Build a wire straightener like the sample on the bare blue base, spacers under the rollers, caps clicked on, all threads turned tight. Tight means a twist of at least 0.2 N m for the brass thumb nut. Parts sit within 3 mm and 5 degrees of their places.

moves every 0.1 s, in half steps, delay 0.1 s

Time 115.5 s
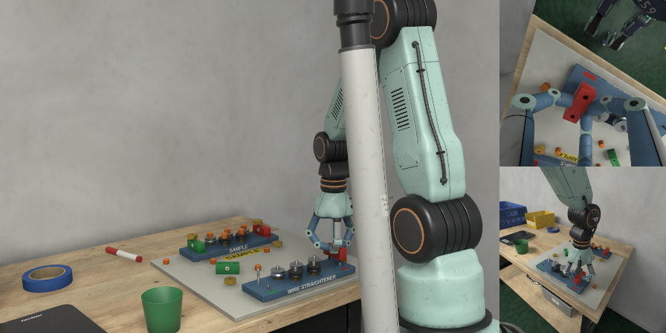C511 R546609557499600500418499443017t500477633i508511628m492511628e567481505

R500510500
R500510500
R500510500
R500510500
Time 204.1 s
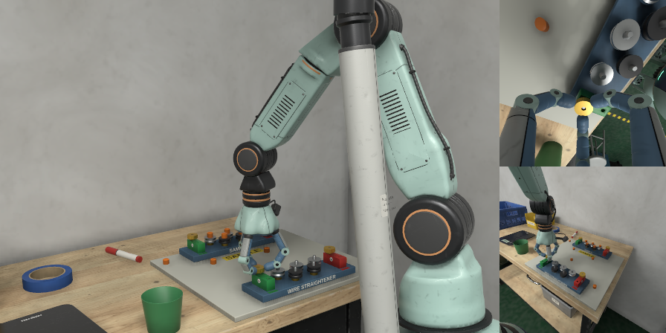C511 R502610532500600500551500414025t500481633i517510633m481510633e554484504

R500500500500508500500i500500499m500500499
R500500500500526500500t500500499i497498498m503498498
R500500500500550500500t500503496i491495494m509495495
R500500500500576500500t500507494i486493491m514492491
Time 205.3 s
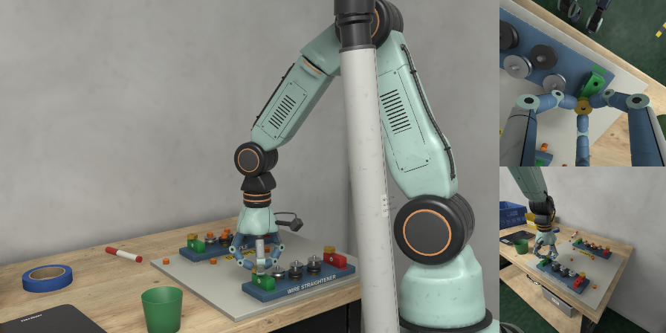C511 R502610532499600500412500453021t500482632i517509632m483509632e554483504

R497500504500604500500
R497500504500604500500
R497500504500604500500
R497500504500604500500
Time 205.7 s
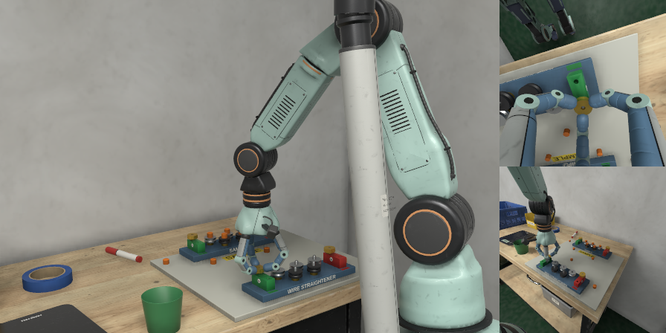C511 R502610532500600500404500529021t500482632i517508632m484509632e554483504

R497500504500606500500i485495491m512493493
R499500504500604500500
R499500504500604500500
R499500504500604500500
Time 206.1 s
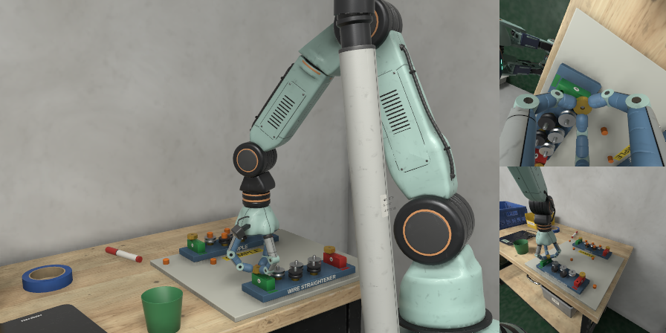C511 R502610532500600500452500588021t500481632i517508632m483508632e553484504

R499500504500606500500
R499500504500604500500
R500500502500602500500
R500500502500604500500
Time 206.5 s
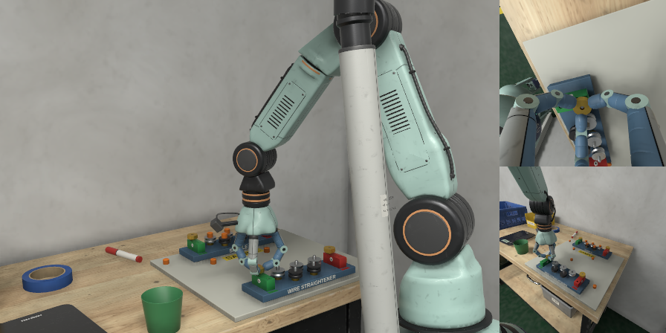C511 R502610532500600500528500596021t500481632i515508632m483508632e553484504

R500500502500604500500
R500500502500604500500
R500500502500606500500
R500500502500604498500
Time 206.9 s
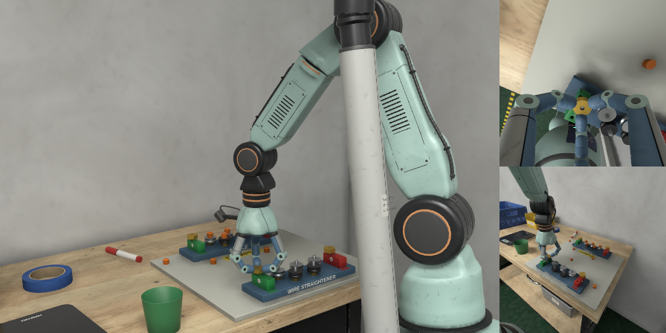C511 R502610532499600499588501548021t500482632i515509632m482508632e553484504

R500500502500600498500
R500500502502584500500
R500500502502562500500i488493491m514495491
R500500500500536500500
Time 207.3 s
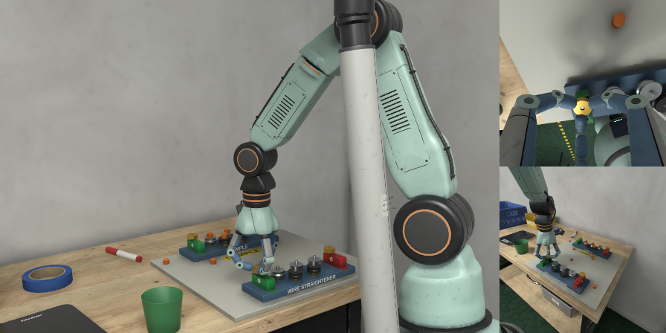C511 R502610532499600500598501482021t500482632i515509632m482508633e554484504

hold
hold
Rt500506496i490495494m511496494
R500500502500496500500t500502499i496498498m504499498
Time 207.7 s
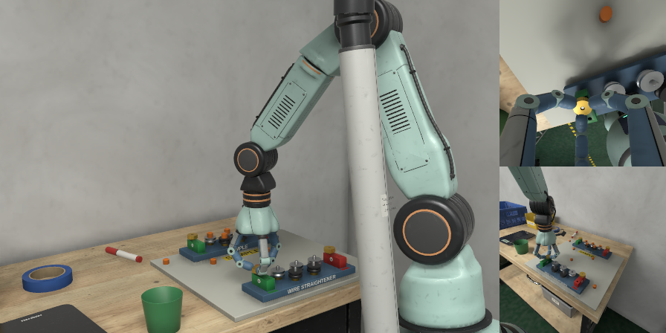C511 R502610532499600500596500472021t500482632i515509632m482508632e554483504

R500500502500492500500t500499500i501500500m499500500
R500500500500484500500t500496500i503502500m498501500
R500500500500468500500t500495500i504502500m497502500
R500500500500448500500
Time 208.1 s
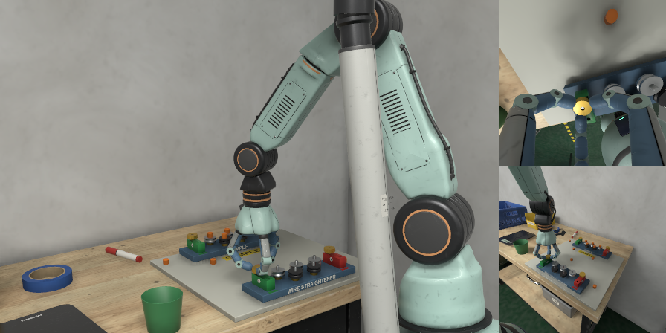C511 R502610532499600500598501482026t500480632i517510633m480509633e554483504

R500500500500424500500
R500500500500406500500i502501500m500501500
R500500500500400500500m501501500
R498500500500396500500
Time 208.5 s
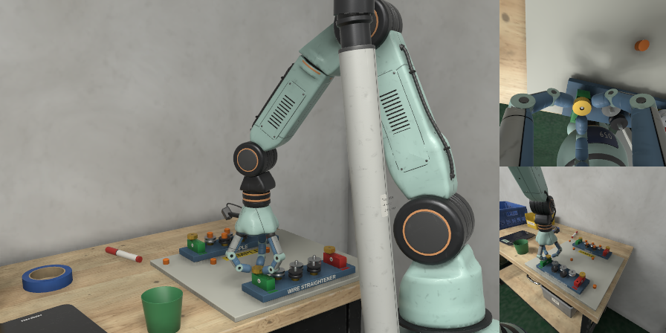C511 R502610532500600500592500540031t500477632i520512633m478511633e554484504

R498502500500396500500
R500502500500396500500t500500501m500501500
R502500500500398502500
R500498500500398502500
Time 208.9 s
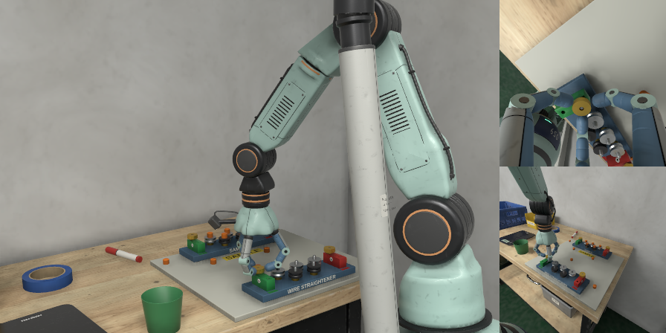C511 R501610532500600500537500593032t500476632i520512633m479512633e553484504

R500500500500398500500
R500500500500396500500
R500500500500396500500
R500500500500398500500
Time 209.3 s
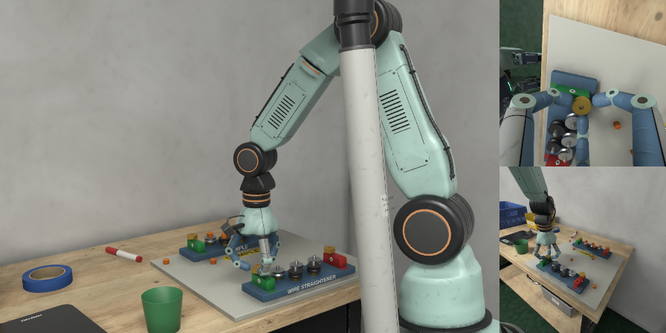C511 R501610532499600500461500592032t500476633i520512633m479512633e554484504

R500500500500398500500
R500500500500396500500
R500500500500396500500
R500500500500398500500
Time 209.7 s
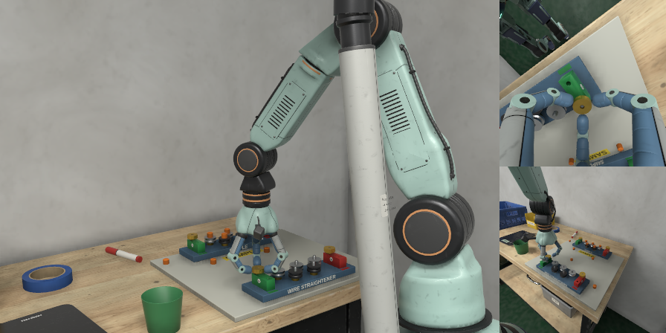C511 R502610532500600500408500539032t500476633i520512633m479512633e554484504

R500500500500396500500
R500500500500396500500
R500500500500396500500
R500500500500398500500
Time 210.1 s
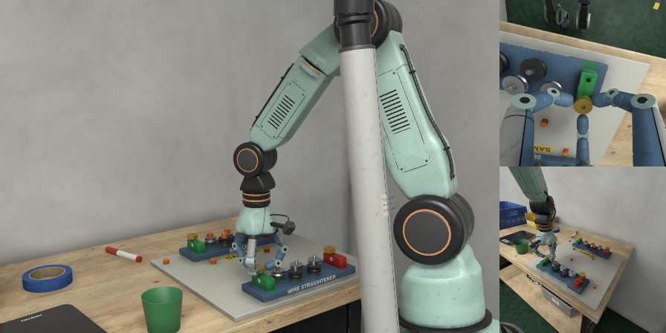C511 R502610532500600500407500463032t500476633i520512633m479512633e554484504

R500500500500398500500
R500500500500396500500
R500500500500396500500
R500500500500396500500
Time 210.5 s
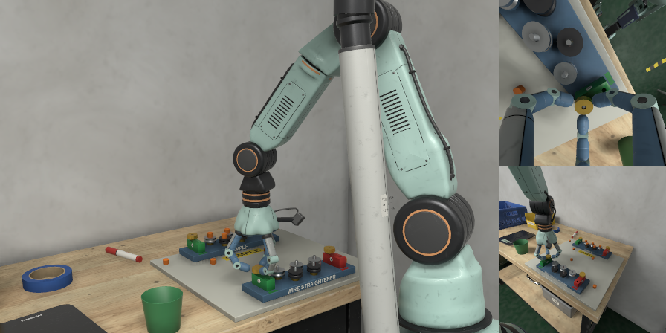C511 R502610532500600500459500409032t500476633i520512633m479512633e553484504

R500500500500398502500
R500500500500400502500
R500500500500416500500
R500500500500438500500t500505500i496497500m505497500
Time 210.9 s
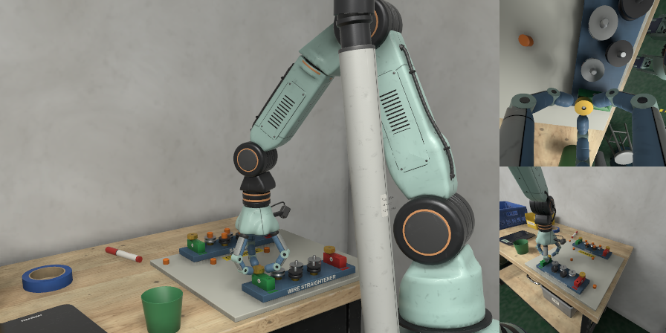C511 R502610532500600500532500405032t500476633i520512633m479512633e554484504

R500500500500466500500
Rt500505500i496497500
R500500500500502500500t500504500i500500499m501500500
R500500500500508500500t500499499i499499499m502499498
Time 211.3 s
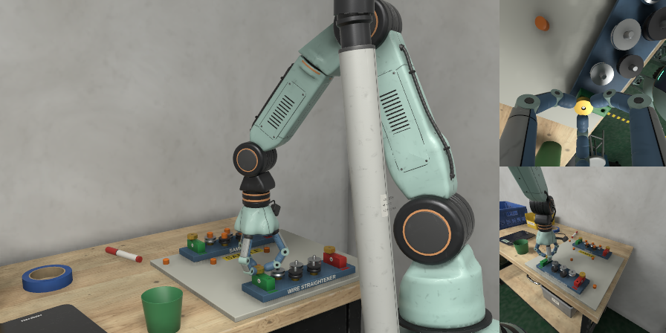C511 R502610532500600500552500414024t500481633i518510633m482510634e553484504

R500500500500528500500t500504496i491495494m509495494
R500500500500552500500t500509493i484491490m516491489
R500500502500578500500t500513492i481490486m519489486
R500500502500598500500t500511493
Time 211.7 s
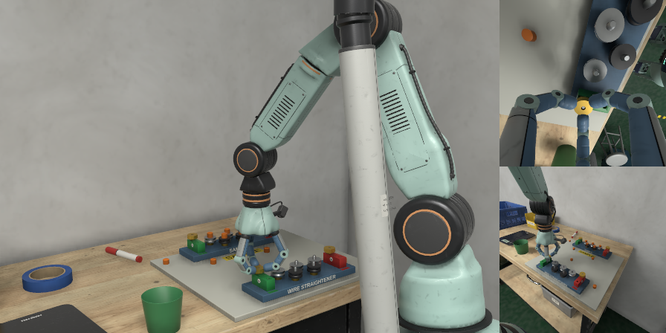C511 R502610532500600500526500403021t500482631i517508632m484510632e553484504

R500500502500608500500
R500500502500610498500i481492487m516488487
R500500500500608498500
R498500502500606500500
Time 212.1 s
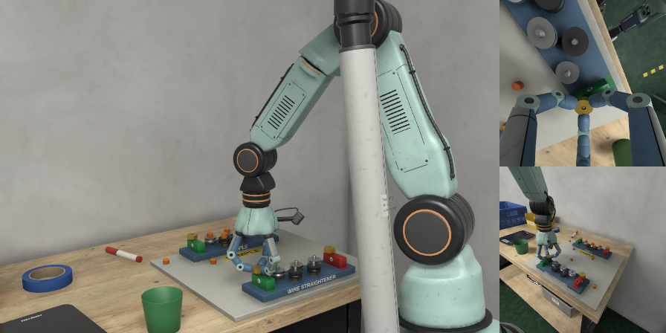C511 R502610532500600500448500414021t500483631i518508632m485510632e553484504

R498500502500590500500
R498500502500570500500
R498500502500564500500i480493487m515488487
R498500502500564500500
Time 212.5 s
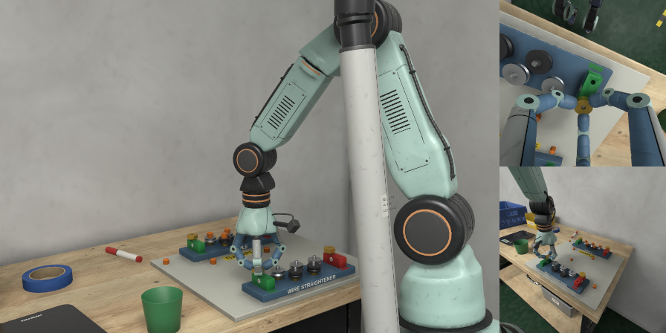C511 R502610532500600500408500461021t500482631i518507632m485510632e553484504

R498500502500564502500
R498500502500562502500
R498500502500564500500i480494487m515488487
R498500502500564500500
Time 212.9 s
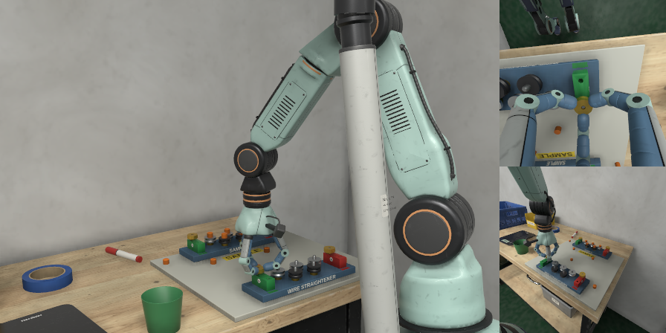C511 R502610532500600500400500507021t500482631i518507632m485510632e554484504

R498500502500564500500
R498500502500564500500
R498500502500564500500
R498500502500564500500i479495487m515487488
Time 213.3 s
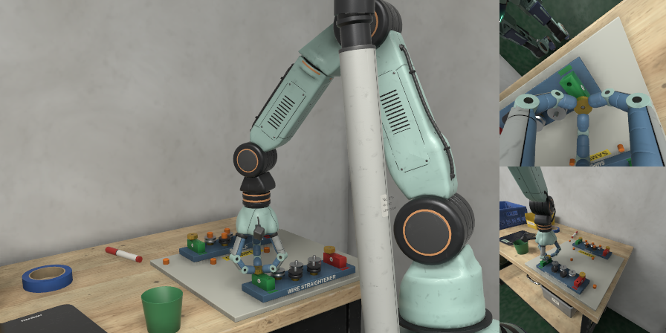C511 R502610532500600500415500553021t500482632i517507632m485509632e553484504

R497500504500564500500
R497500504500562500500
R498500502500564500500
R500500502502564500500
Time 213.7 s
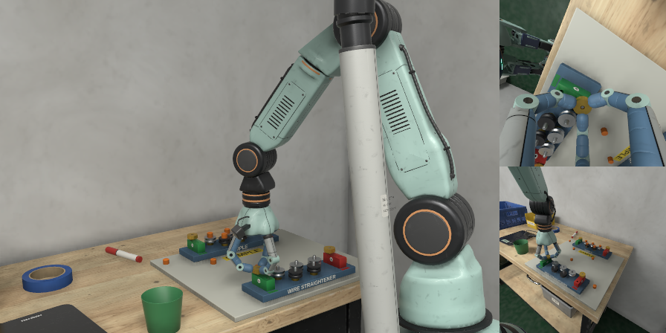C511 R502610532500600499449501586021t500481632i517507632m484509632e553484504

R500500502502564500500
R498500502500564500500
R498500502500564500500
R498500502500564500500
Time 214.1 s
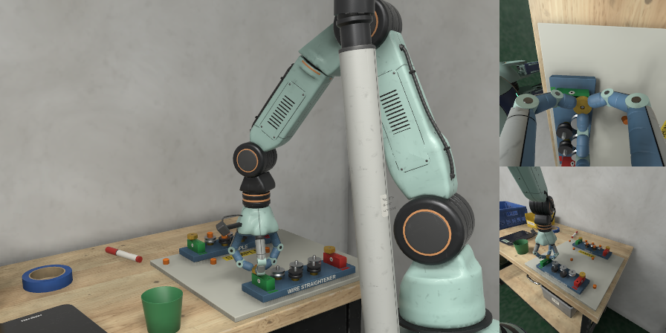C511 R502610532500600500494500600021t500481632i517507632m484509632e553484504

R498500502500564500500
R498502502500562500500t500512492i480497486m514486486
R498502502500550500500
R500500500500478500500
